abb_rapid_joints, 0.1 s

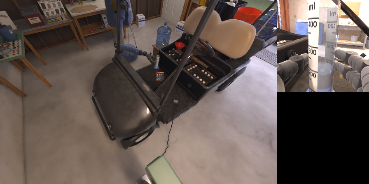R joints -11 40 7 91 30 -17 128, 727 -875 640, 77 -63 0, -63 -77 0, 50, tips 0 -39 176, 15 34 178, -15 34 178. Torso joints 515. Base. Camera 686 -2346 1822, -10 58 -81, 99 17 0
MoveAbsJ [-10.9,40.0,7.3,90.5,30.2,-17.3,127.7], vmax, fine, tool0;
g_MoveTo 50.3;
Set_thumb [0.0,-38.7,176.2];
Set_index [15.2,33.8,178.0];
Set_middle [-15.2,34.3,178.1];
Set_torso [514.7];
Set_base [0.0,0.0,0.0];

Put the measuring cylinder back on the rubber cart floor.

MoveAbsJ [-10.9,39.0,7.8,85.1,31.5,-13.4,129.6], vmax, fine, tool0;
g_MoveTo 35.7;
Set_thumb [0.0,-12.4,168.3];
Set_index [15.2,11.9,171.6];
Set_middle [-15.2,10.4,171.2];
